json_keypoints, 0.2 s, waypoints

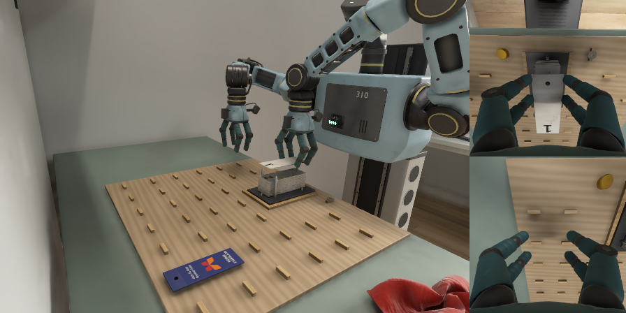R 344 -257 101, 0 0 -100, -2 100 0, 56, tips 19 -36 131, 19 36 131, -19 36 131, -19 -35 131. L 285 -36 109, 1 0 -100, -1 100 0, 44, tips 19 30 131, 19 -30 131, -19 -30 131, -19 30 131. Base. Camera 837 515 357, -51 -80 -31, -85 53 3
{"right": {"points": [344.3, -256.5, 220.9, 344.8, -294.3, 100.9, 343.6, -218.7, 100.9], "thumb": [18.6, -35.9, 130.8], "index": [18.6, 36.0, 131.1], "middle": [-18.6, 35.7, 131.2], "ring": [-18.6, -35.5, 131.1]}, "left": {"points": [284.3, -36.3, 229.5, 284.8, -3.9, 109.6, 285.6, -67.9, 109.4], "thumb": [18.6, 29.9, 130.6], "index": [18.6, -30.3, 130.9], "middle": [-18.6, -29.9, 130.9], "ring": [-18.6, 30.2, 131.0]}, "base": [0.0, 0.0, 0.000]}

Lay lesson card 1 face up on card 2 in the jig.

{"right": {"points": [344.8, -256.4, 220.7, 345.4, -294.3, 100.7, 344.2, -218.2, 100.8], "thumb": [18.6, -35.5, 130.9], "index": [18.6, 36.3, 131.1], "middle": [-18.6, 36.0, 131.2], "ring": [-18.6, -35.8, 131.2]}, "left": {"points": [281.4, -37.2, 223.1, 280.8, -12.5, 103.1, 281.6, -61.5, 103.0], "thumb": [18.6, 25.3, 129.9], "index": [18.6, -23.1, 129.7], "middle": [-18.6, -22.6, 129.9], "ring": [-18.6, 22.8, 130.0]}}
